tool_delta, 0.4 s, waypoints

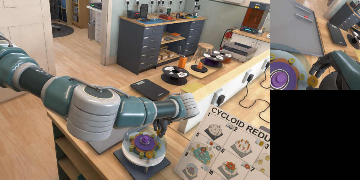R 161 539 609, 0 100 0, -23 0 97, 24, tips 15 26 125, 24 65 126, 6 66 125, -10 42 56, -22 41 51. Base. Camera 659, 6 51 86, 99 -12 0

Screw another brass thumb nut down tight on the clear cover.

R497499500501499401508t500497500i500505500m501504500r500498506l501498507 B500500500
